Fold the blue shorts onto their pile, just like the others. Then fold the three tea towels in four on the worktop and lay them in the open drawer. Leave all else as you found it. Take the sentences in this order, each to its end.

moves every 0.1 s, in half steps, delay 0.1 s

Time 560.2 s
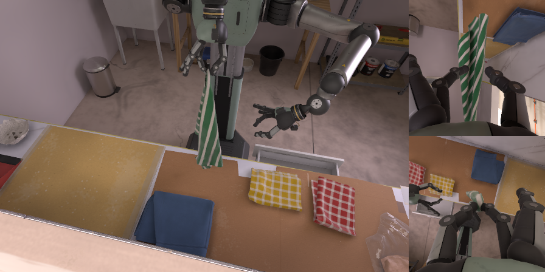C553 R507626410496591459401491490000t500493645i523578645m500507649r477587642e465560504 L554694406421561503496500400030t500525645i523397629m500477647r477398629e652633470

hold
hold
hold
hold
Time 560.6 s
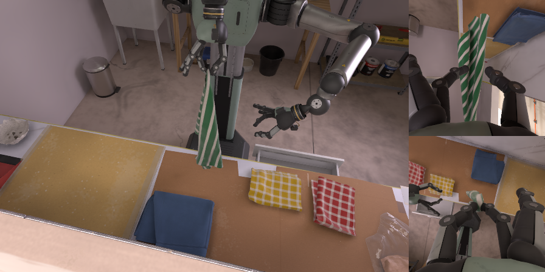C553 R507626410496591459401491490000t500493645i523578645m500507649r477587642e465560504 L554694406421561503496500400030t500525645i523397629m500477647r477398629e652633470

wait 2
R497498503499502498500 L497498505
R497498503501504498500
R497498505501506496500 L497500505500498500500
R497498505501508496500 L498502507
R495498504501510496500 L498504507500498500500
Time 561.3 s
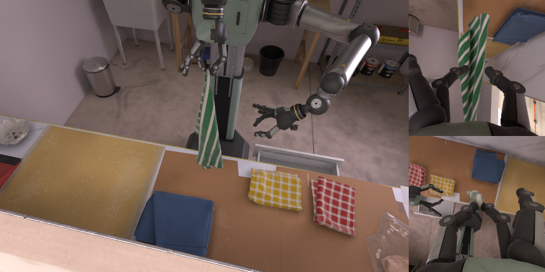C553 R507626410496591460401493492000t500493645i523578645m500507649r477587642e465560504 L554694406421561503497500400030t500525645i523397629m500477647r477398629e652633470

R495498504502512493500 L498502507500496500500
R495500504502514491500 L498502509
R495498504502514491500 L496504509498498501500
R495498504504516491500 L496506509498496501500
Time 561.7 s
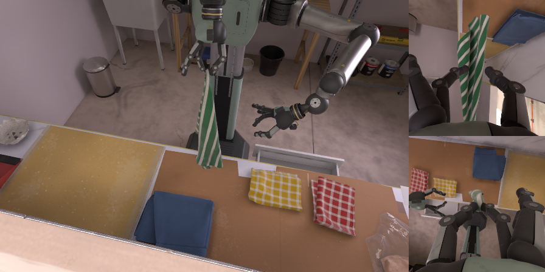C553 R506626410498592461400499503000t500493645i523578645m500507649r477587642e464561503 L554695407421561501499500400030t500525645i523397629m500477647r477398629e653634472

R497498503503518489500 L496506509500496500500
R497500503503520489500 L497506511500496500500
R495500504503520489500 L497506511500494500500
R495500504504522486500 L497506511500494500500
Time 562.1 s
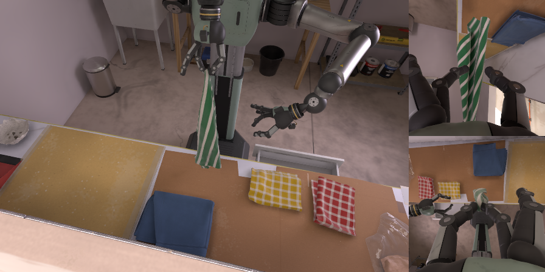C553 R506626410500593464401506515000t500493645i523578645m500507649r477587642e463562501 L554697409421561499502500400030t500525645i523397629m500477647r477398629e654635473

R493498504504524486500 L497508511500494500500
R492498502504524486500 L496510514500494500500
R495498504504524484500 L496508514
R495500504504524484500 L497508511498496501500
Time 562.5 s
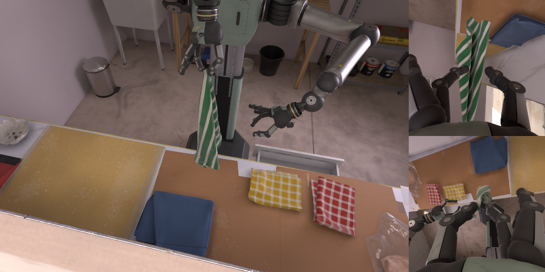C553 R505626410503594466406515532000t500493645i523578645m500507649r477587642e460564499 L553699410421561495506500400030t500525645i523397629m500477647r477398629e656636475

R494500502504524486500 L497508511498494501500
R494498502504524486500 L498508513501494502500
R495500504504524486500 L498508513501494502500
R495500504502524487500 L497508511500494500500
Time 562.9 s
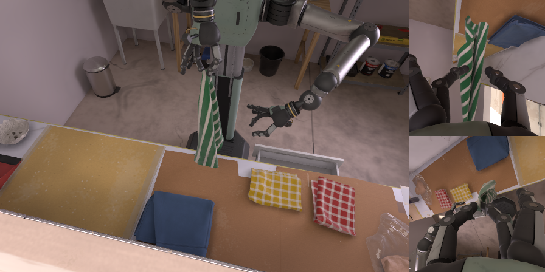C553 R505626410508595469416523549000t500494645i523578645m500507649r477587642e457566497 L553701412421560492510500401030t500525645i523397629m500477647r477398629e657637477

R495500504502524487500 L495508512500494500500
R493500504504524484500 L496510514500494500500
R495500504504524484500 L496508514500494500500
R494500502504524486500 L495506512498496501500
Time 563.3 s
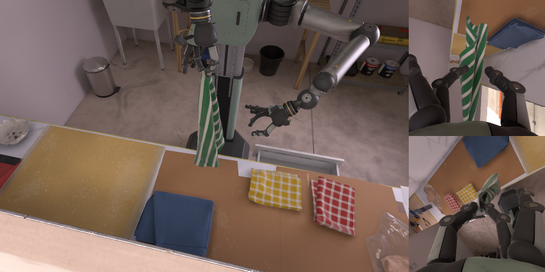C553 R504627410513594469430530564000t500494645i523578645m500507649r477587642e452568496 L553704414421560488515500401030t500525645i523397629m500477647r477398629e659638479

R494500502504524486500 L497508511498496501500
R495500504504524486500 L499510511500494500500
R495498504504522486500 L497508511500494500500
R495498504504522484500 L495508512500494500500
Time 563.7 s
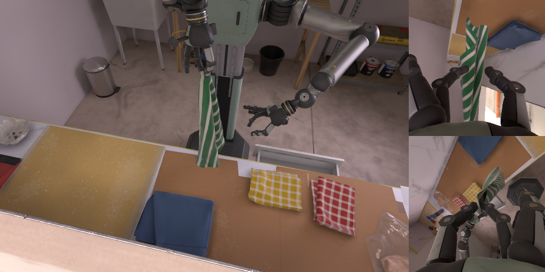C553 R504627409517594470448535578000t500494645i523578645m500507649r477587642e448571494 L552706416421560484519500402030t500525645i523397629m500477647r477398629e660639481

R494500502506524484500 L495508512500494500500
R492500502506524486500 L496508514500494500500
R494500502506522486500 L498508513
R497498503506522484500 L497508511499496502500
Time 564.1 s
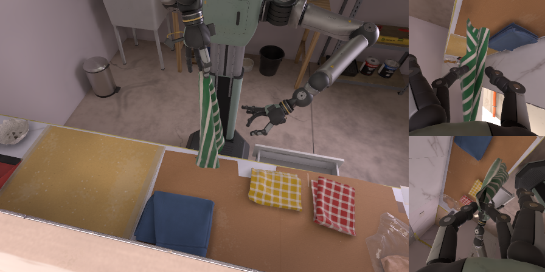C553 R503627409522593470465536586000t500494645i523578645m500507649r477587642e444573493 L552708418422560481523500403030t500525645i523397629m500477647r477398629e660639483

R494498502508524483500 L497508511499494502500
R493500504508522485500 L498510513500494500500
R492500502506522486500 L496508514500494500500
R494500502506522486500 L495508512500494500500
